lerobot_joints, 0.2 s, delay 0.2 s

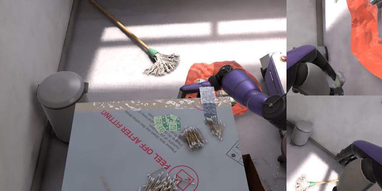R joints 126 59 -64 119 79 -98 56, 759 -380 846, 0 0 -100, 100 0 0, 168, tips 26 -19 216, 37 182 218, 7 183 219, -22 184 213, -49 181 180. L joints 71 12 -96 77 -12 -78 47, 851 116 100, 40 63 -67, -85 53 -1, 13, tips 26 -53 218, 27 -108 220, 11 -76 125, -17 -71 112, -38 -69 101. Torso joints 37. Camera 966 1268 1665, 6 -64 -77, -100 0 -7
{"right_j1.pos": 125.6, "right_j2.pos": 59.1, "right_j3.pos": -63.9, "right_j4.pos": 119.3, "right_j5.pos": 78.8, "right_j6.pos": -98.4, "right_j7.pos": 56.2, "right_grip.pos": 100, "right_thumb_x.pos": 26.3, "right_thumb_y.pos": -18.6, "right_thumb_z.pos": 216.2, "right_index_x.pos": 36.8, "right_index_y.pos": 182.4, "right_index_z.pos": 218.3, "right_middle_x.pos": 7.0, "right_middle_y.pos": 183.2, "right_middle_z.pos": 219.3, "right_ring_x.pos": -21.9, "right_ring_y.pos": 183.9, "right_ring_z.pos": 212.8, "right_little_x.pos": -49.1, "right_little_y.pos": 180.8, "right_little_z.pos": 180.0, "left_j1.pos": 71.5, "left_j2.pos": 12.2, "left_j3.pos": -96.3, "left_j4.pos": 77.5, "left_j5.pos": -12.3, "left_j6.pos": -77.7, "left_j7.pos": 47.0, "left_grip.pos": 8, "left_thumb_x.pos": 26.2, "left_thumb_y.pos": -52.9, "left_thumb_z.pos": 217.6, "left_index_x.pos": 27.1, "left_index_y.pos": -108.2, "left_index_z.pos": 219.8, "left_middle_x.pos": 10.9, "left_middle_y.pos": -76.2, "left_middle_z.pos": 125.1, "left_ring_x.pos": -16.9, "left_ring_y.pos": -70.7, "left_ring_z.pos": 111.7, "left_little_x.pos": -37.6, "left_little_y.pos": -68.6, "left_little_z.pos": 101.2, "t1.pos": 36.8}

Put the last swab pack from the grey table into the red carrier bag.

{"right_j1.pos": 125.6, "right_j2.pos": 59.1, "right_j3.pos": -63.9, "right_j4.pos": 119.3, "right_j5.pos": 78.8, "right_j6.pos": -98.4, "right_j7.pos": 56.2, "right_grip.pos": 100, "right_thumb_x.pos": 26.1, "right_thumb_y.pos": -18.5, "right_thumb_z.pos": 216.2, "right_index_x.pos": 36.9, "right_index_y.pos": 182.3, "right_index_z.pos": 218.3, "right_middle_x.pos": 6.9, "right_middle_y.pos": 183.1, "right_middle_z.pos": 219.3, "right_ring_x.pos": -22.0, "right_ring_y.pos": 183.8, "right_ring_z.pos": 212.8, "right_little_x.pos": -49.1, "right_little_y.pos": 180.7, "right_little_z.pos": 180.1, "left_j1.pos": 71.4, "left_j2.pos": 11.9, "left_j3.pos": -95.9, "left_j4.pos": 77.6, "left_j5.pos": -11.7, "left_j6.pos": -78.2, "left_j7.pos": 46.9, "left_grip.pos": 7, "left_thumb_x.pos": 26.2, "left_thumb_y.pos": -54.0, "left_thumb_z.pos": 217.5, "left_index_x.pos": 26.9, "left_index_y.pos": -107.0, "left_index_z.pos": 218.9, "left_middle_x.pos": 11.0, "left_middle_y.pos": -76.1, "left_middle_z.pos": 127.3, "left_ring_x.pos": -17.9, "left_ring_y.pos": -70.7, "left_ring_z.pos": 113.5, "left_little_x.pos": -37.2, "left_little_y.pos": -68.6, "left_little_z.pos": 101.5, "t1.pos": 36.8}
